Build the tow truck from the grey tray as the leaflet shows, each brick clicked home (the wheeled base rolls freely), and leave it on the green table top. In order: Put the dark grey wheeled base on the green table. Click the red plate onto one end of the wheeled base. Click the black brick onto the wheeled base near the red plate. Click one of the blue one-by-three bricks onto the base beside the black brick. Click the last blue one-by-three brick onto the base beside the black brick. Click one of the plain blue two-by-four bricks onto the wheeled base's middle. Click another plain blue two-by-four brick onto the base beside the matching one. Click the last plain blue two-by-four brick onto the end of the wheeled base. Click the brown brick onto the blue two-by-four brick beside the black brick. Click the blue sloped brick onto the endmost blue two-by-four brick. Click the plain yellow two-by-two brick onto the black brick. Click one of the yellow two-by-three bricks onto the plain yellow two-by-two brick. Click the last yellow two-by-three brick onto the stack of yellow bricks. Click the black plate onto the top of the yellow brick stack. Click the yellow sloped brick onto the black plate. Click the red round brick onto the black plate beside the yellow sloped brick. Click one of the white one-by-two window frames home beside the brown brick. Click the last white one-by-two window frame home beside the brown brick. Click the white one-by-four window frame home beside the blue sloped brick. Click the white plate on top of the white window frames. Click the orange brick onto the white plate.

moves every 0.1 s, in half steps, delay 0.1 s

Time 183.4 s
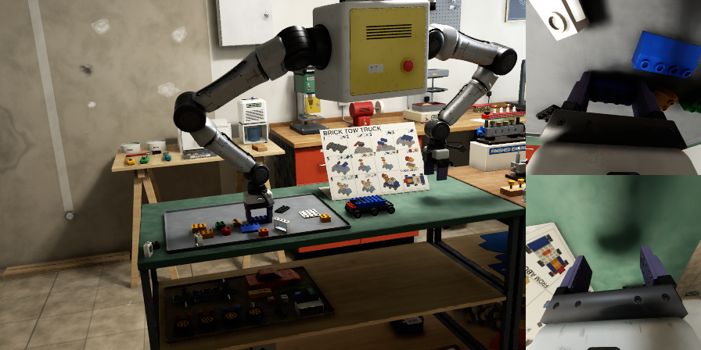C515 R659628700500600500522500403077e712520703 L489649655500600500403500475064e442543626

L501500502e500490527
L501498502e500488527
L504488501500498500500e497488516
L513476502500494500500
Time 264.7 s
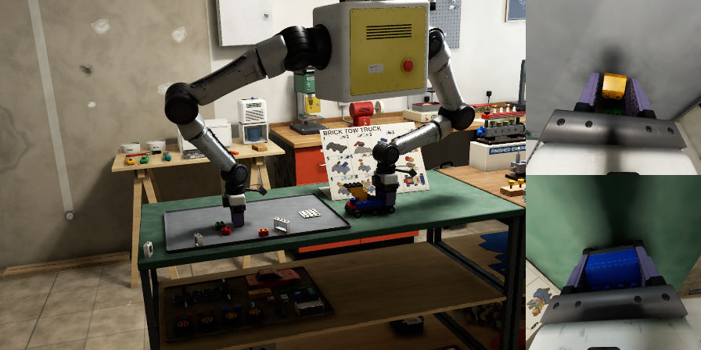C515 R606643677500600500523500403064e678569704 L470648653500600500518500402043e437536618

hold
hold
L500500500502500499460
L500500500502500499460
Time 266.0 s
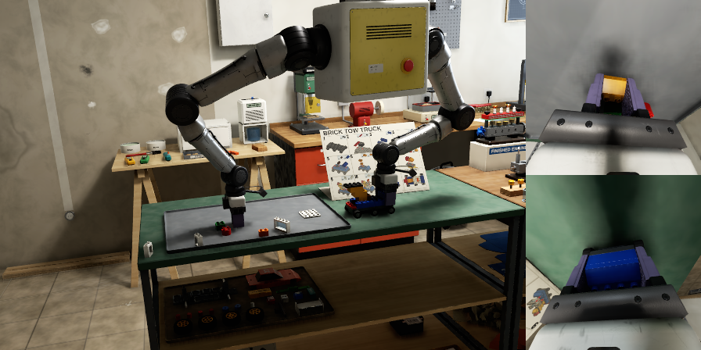C515 R606643677500600500523500403064e678569704 L470649653500600500518500402031e437536618

L537466505
L562464510
L586464514
L602466516500498500500
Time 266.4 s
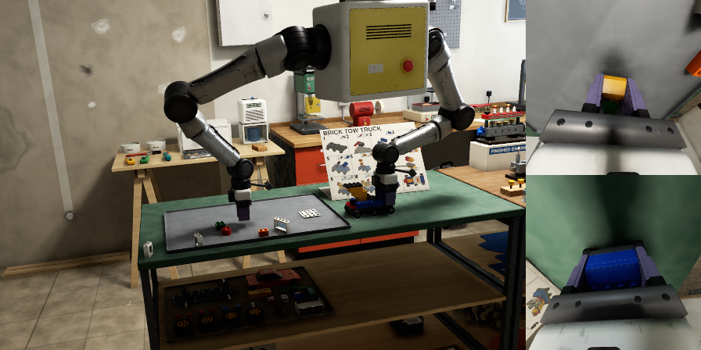C515 R605643677500600500523500403064e677569704 L477642654500600500518500402031e437535618

L607466518
L609466518e525536551
L607466518499498498500e529538558
L607466518e536542560
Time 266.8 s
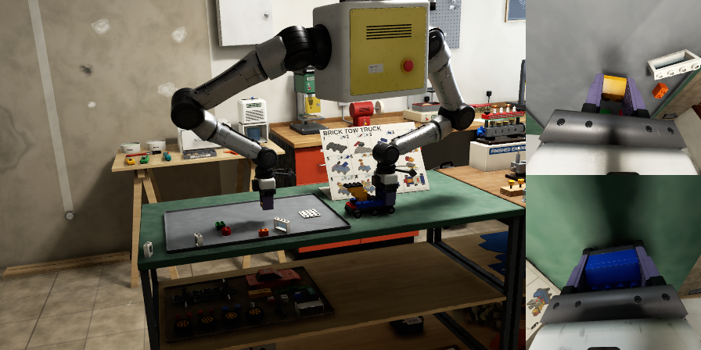C515 R606643677500600500523500403064e678569704 L499635657500600500519500402031e441541626

L608466516e543546562
L608466516500498500500e552548565
L608468516e559550567
L609468518e568548568
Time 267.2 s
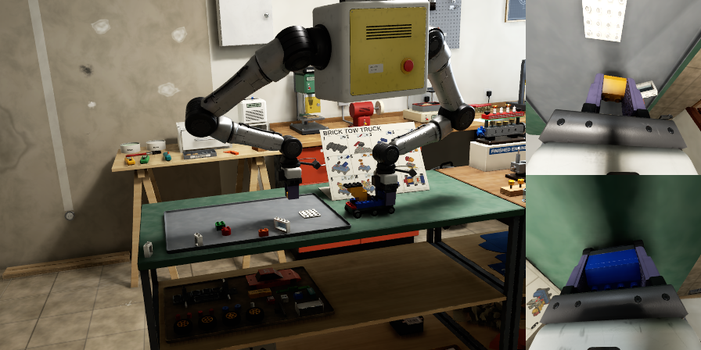C515 R605643677500600500523500403064e678569704 L522628661500600500520500402031e449551639

L609470518e576548568
L609470518500498500500e584544565
L609470518e589542562
L608472516e594538558
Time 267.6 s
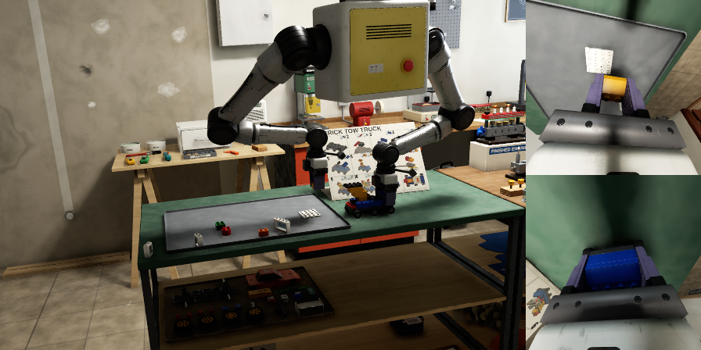C515 R606643677500600500523500403064e677569704 L545621665500600500521500402031e465561654

L608478516e599536552
L604486517500498500500e600530544
L591494515e588524531
L569502512e567516520
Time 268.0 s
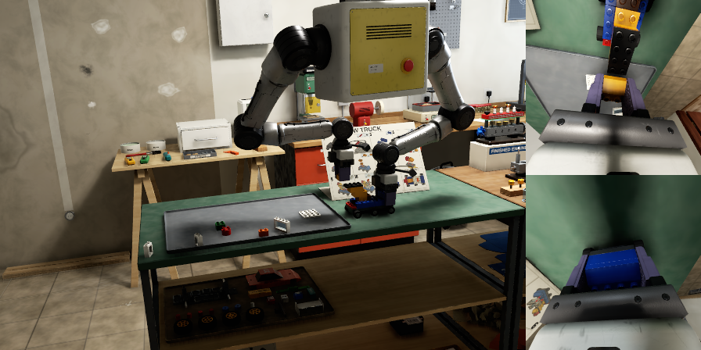C515 R606643677500600500523500403064e677569704 L568616669500600500522500403031e486568665

L542508507
L520512504
L506508500498500501500
hold
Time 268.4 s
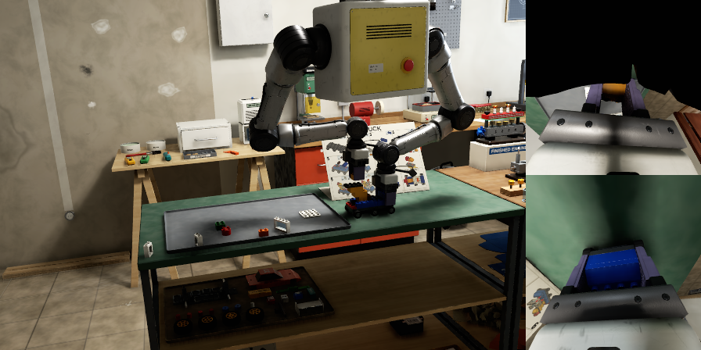C515 R606643677500600500523500403064e677569704 L578618670500600500523500403031e497571668

L500500500
hold
hold
hold
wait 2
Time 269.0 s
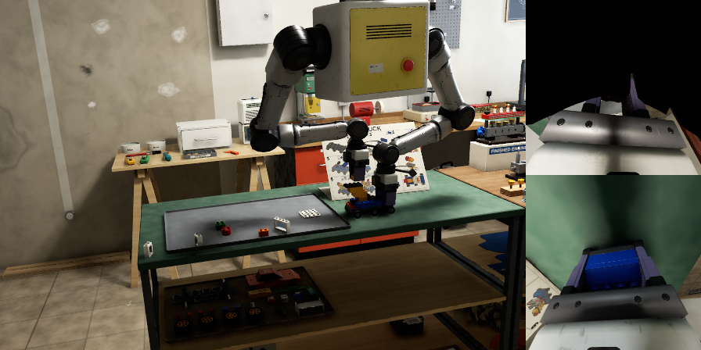C515 R606643677500600500523500403064e677569704 L578618670499600499523499403031e497571668

hold
hold
hold
hold
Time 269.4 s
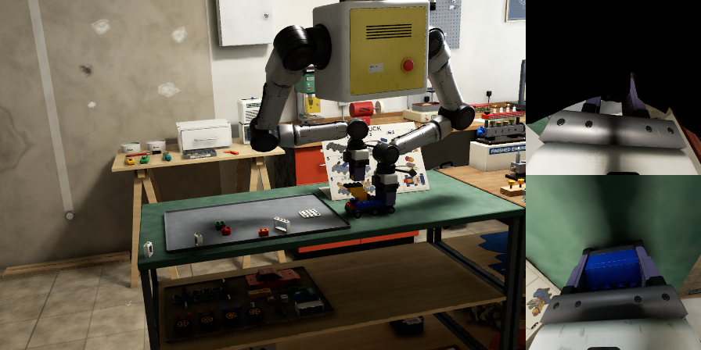C515 R606643677500600500523500403064e677569704 L578618670499600499523499403031e497571668

hold
hold
hold
hold
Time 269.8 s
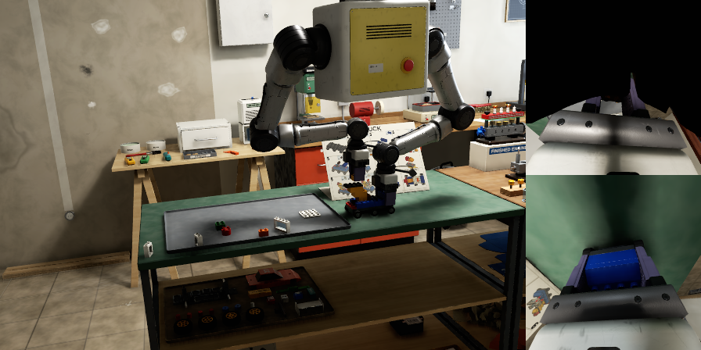C515 R606643677500600500523500403064e677569704 L578618670499600499523499403031e497571668

hold
hold
hold
L500506500502498499500
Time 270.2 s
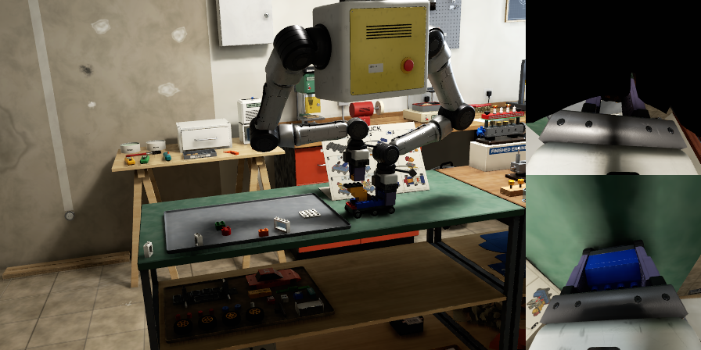C515 R606643677500600500523500403064e677569704 L578618670499600499523499403031e497571668

L502510499504498499500
L502510499
L500508500
L500506500
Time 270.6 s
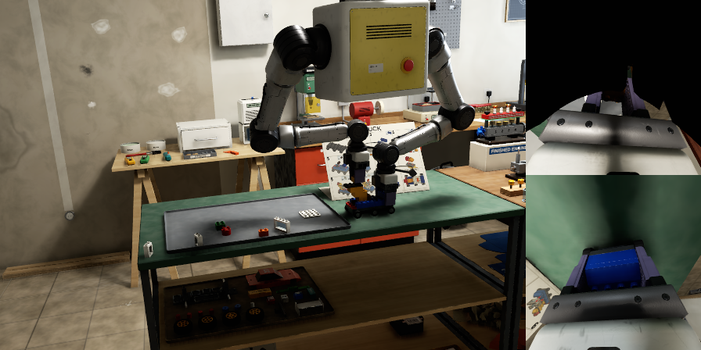C515 R606643677500600500523500403064e677569704 L579620670500600501524501403031e497572667

L500506500
L500506500
L497508499
L497510499
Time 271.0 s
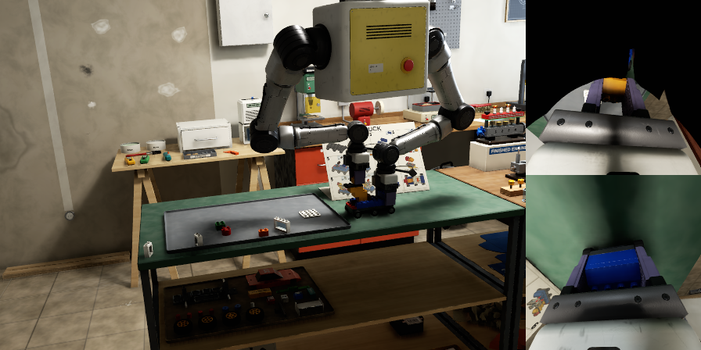C515 R606643677500600500523500403064e678569704 L579621670500600501523501403031e497572667

L497514499
L497516499
L497514499
hold
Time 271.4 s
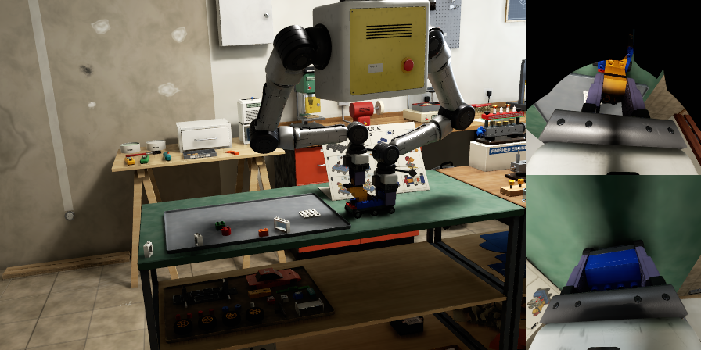C515 R606643677500600500523500403064e677569704 L579622670500600501523501403031e497572666

hold
L498510501
L498506501
L500502500
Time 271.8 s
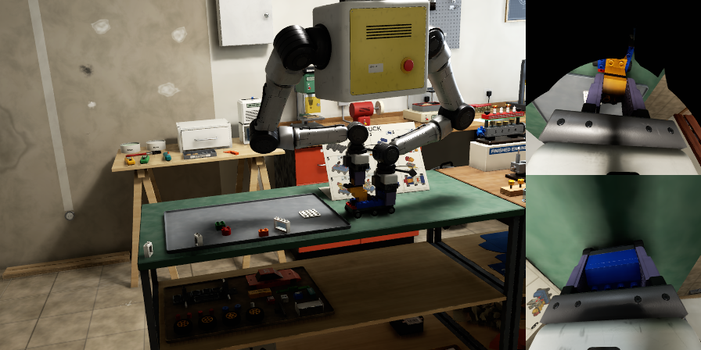C515 R606643677500600500523500403064e677569704 L579622670500600501523501403031e497572666

L500500500
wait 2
L500500500500500500510
L500500500500500500505
hold
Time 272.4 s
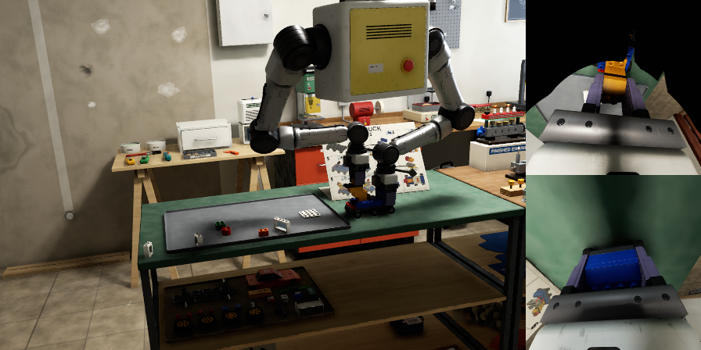C515 R606643677500600500523500403064e677569704 L579622670500600501523501403031e497572666

hold
hold
hold
hold
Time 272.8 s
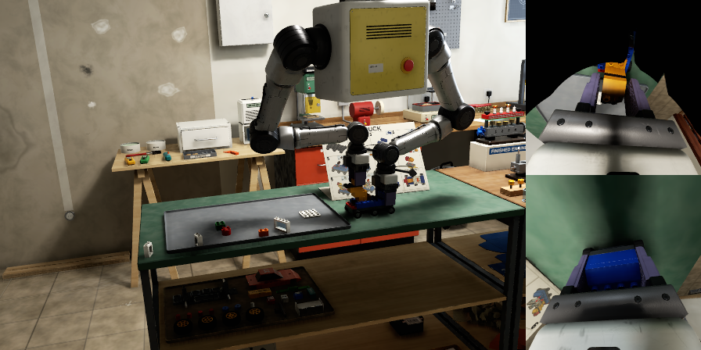C515 R606643677500600500523500403064e677569704 L579622670500600501523501403041e497572666

hold
L500492500
L500478500
L491464499
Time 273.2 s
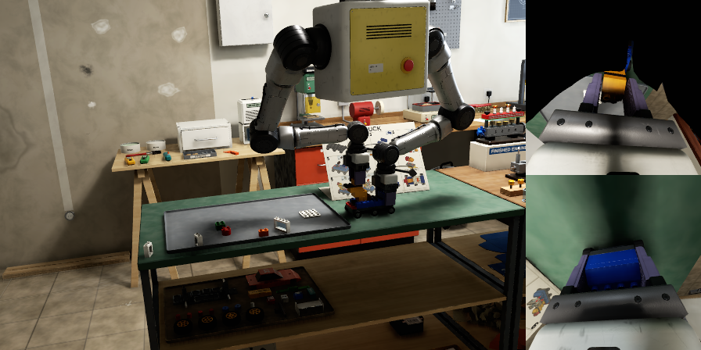C515 R606643677500600500523500403064e677569704 L579620670500600501523501403036e497572666

L477454493
L449464485
L421490477
L400512471498500501507
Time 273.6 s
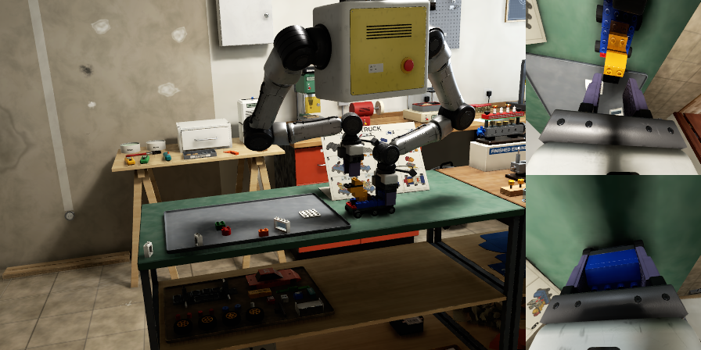C515 R606643677500600500523500403064e677569704 L571613668500600501523501403036e492570667

L395520468e398472451
L395520468e401466446
L397520468e405462438
L397520468e411456432
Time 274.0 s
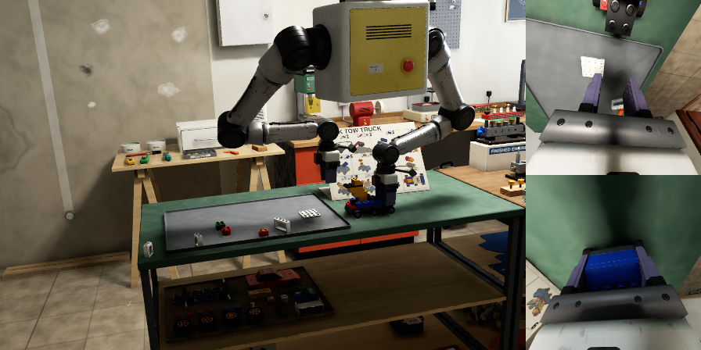C515 R606643677500600500523500403064e678569704 L549616661500600500523500403038e471564656

L398520470e416452428
L398522470e421448424
L398522470e429444422
L398522470500498500500e436442420
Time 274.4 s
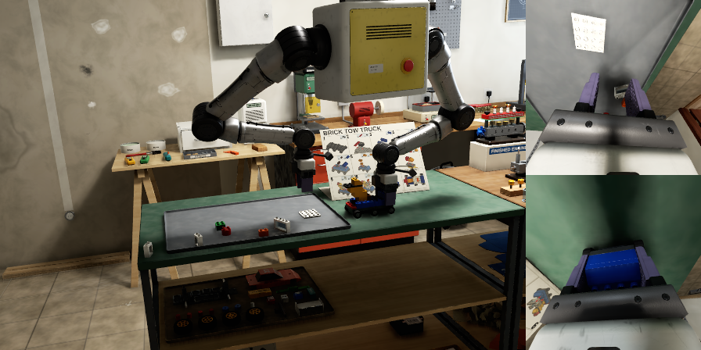C515 R606643677500600500523500403064e678569704 L528621655500600500523500403043e452554641

L400524469e445442421
L400526469
L400528471
L398530470
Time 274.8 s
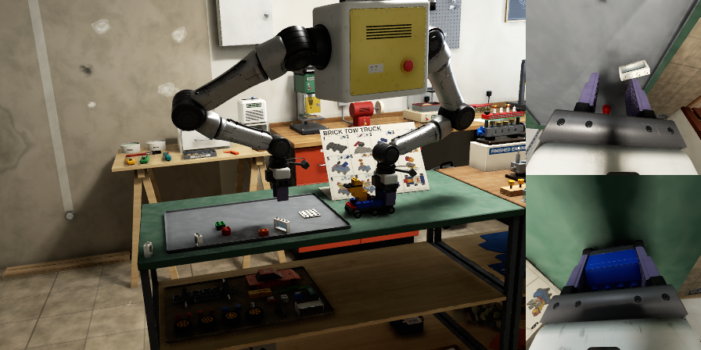C515 R606643677500600500523500403064e677569704 L506626648500600500524500403043e440542624

L400528469
L400528469
L400528471
L400528471e490462461
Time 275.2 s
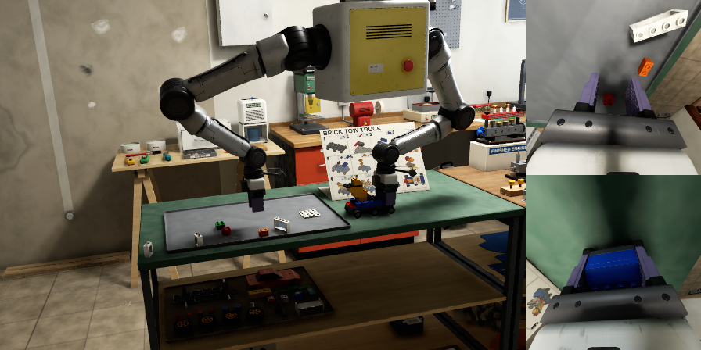C515 R606643677500600500523500403064e678569704 L485632641500600500524500403043e435531609

L400528471
L412526474e498480467
L429524476e502492472
L451520484
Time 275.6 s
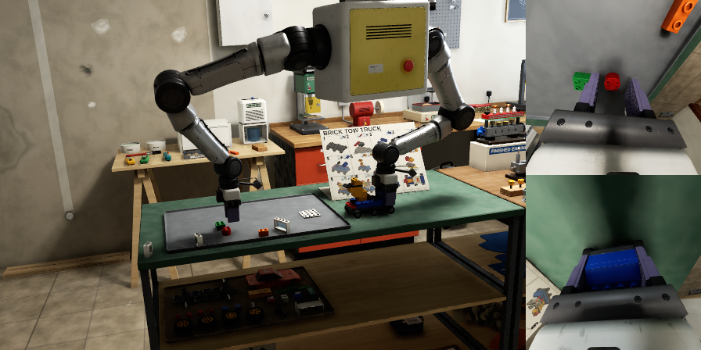C515 R605643677500600500523500403064e678569704 L465638635500600500524500403043e434525601

L472518492
L489512497
L497506499
hold
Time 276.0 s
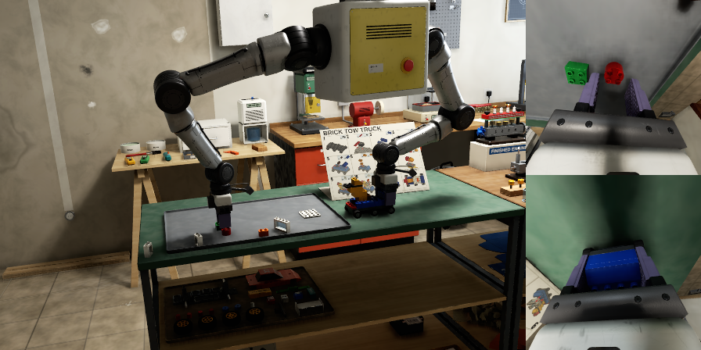C515 R606643677500600500523500403064e677569704 L460641634500600500524500403043e434525600

hold
hold
hold
hold
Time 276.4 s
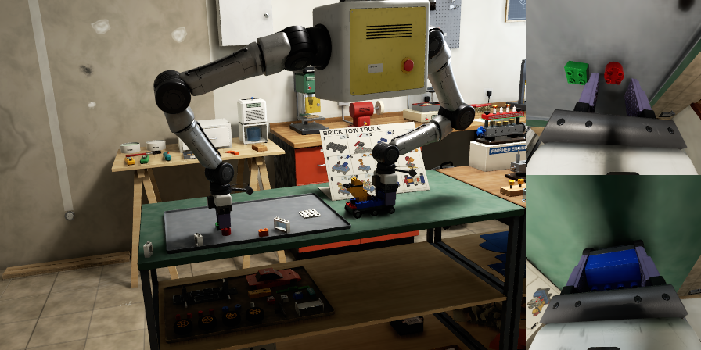C515 R606643677500600500523500403064e677569704 L459641634500600500524500403043e434525600

hold
hold
hold
hold
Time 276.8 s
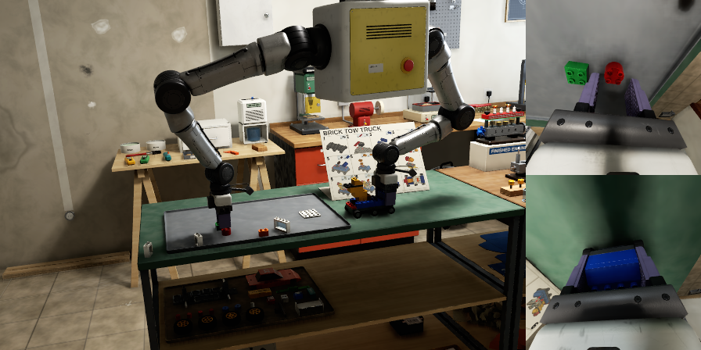C515 R606643677500600500523500403064e677569704 L459641634500600500524500403043e434525600

hold
hold
hold
hold
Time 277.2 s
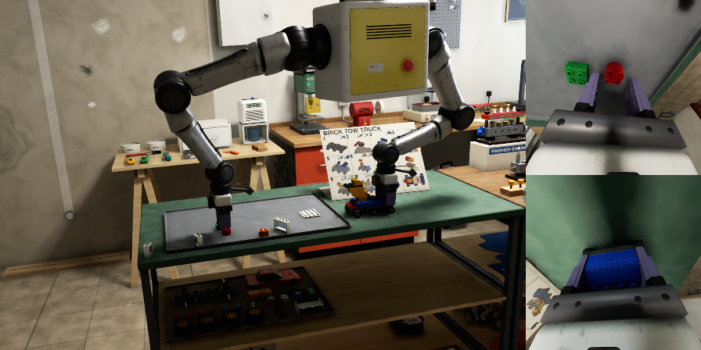C515 R606643677500600500523500403064e677569704 L459641634500600500524500403043e434525600

L500514500
L502528499500498500500
L503532501
L501528502
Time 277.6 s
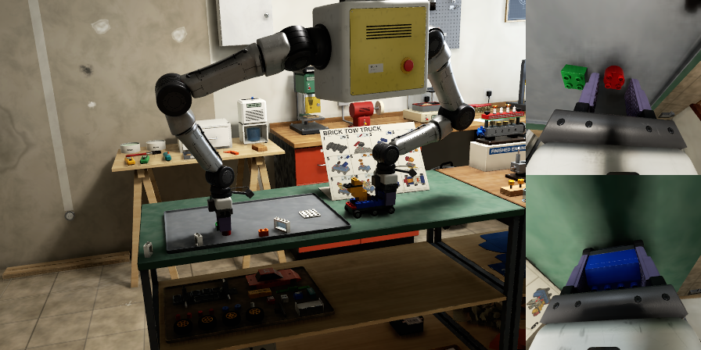C515 R606643677500600500523500403064e677569704 L460645634500600500525500403043e435527602

L498520501
L500514500
L500508500
hold
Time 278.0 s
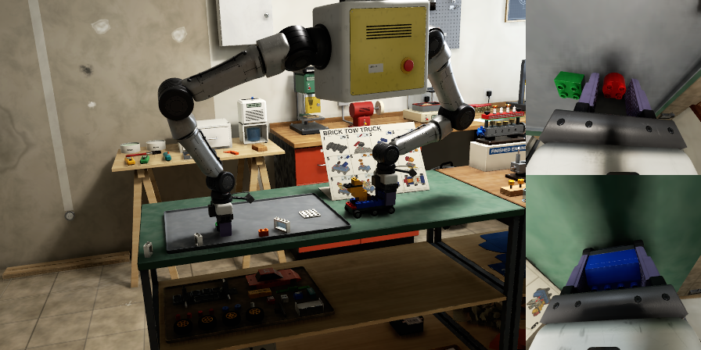C515 R606643677500600500523500403064e677569704 L460649634500600500525500403043e435531604

hold
L500500500500500500460
L500500500500500500460
L500500500500500500460
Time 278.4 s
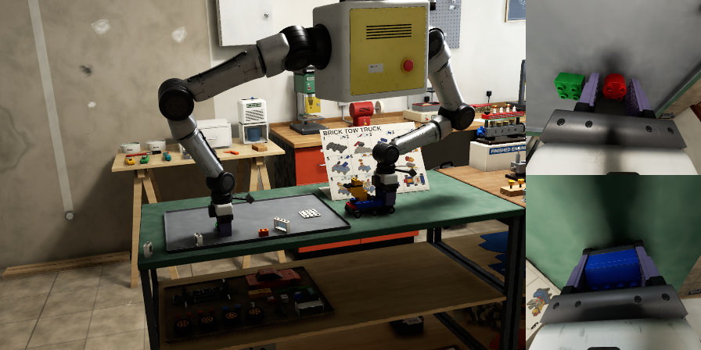C515 R606643677500600500523500403064e677569704 L460649634500600500525500403043e436531604

L500500500500500500460
hold
hold
L502498499
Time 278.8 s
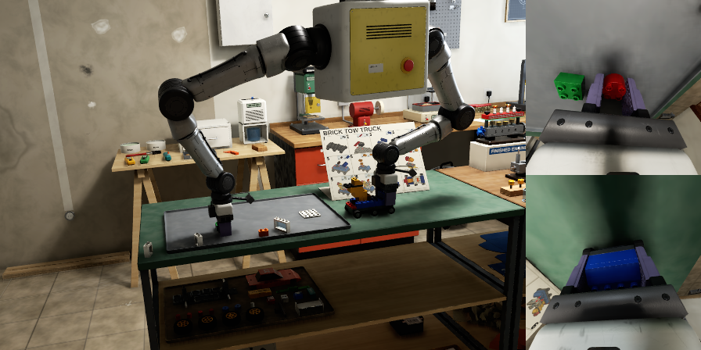C515 R606643677500600500523500403064e677569704 L460649634500600500525500403031e436531604

L504486501
L511474503
L528466510
L553466515
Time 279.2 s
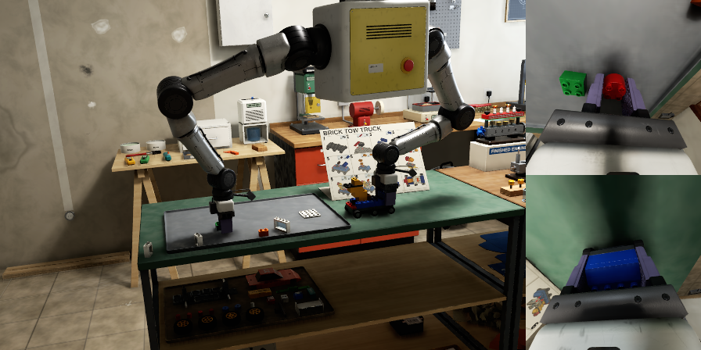C515 R605643677500600500523500403064e677569704 L461646634500600500525500403031e435529603

L576466522
L590468526
L595468528
L596468530500502500500e509530541
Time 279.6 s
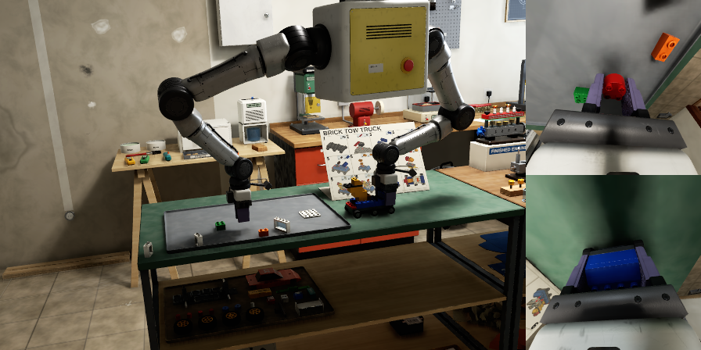C515 R606643677500600500523500403064e677569704 L478638639500600500525500403031e435531604

L595468528e511534547
L593468529e514538550
L595468528e519544553
L596468530e525546559
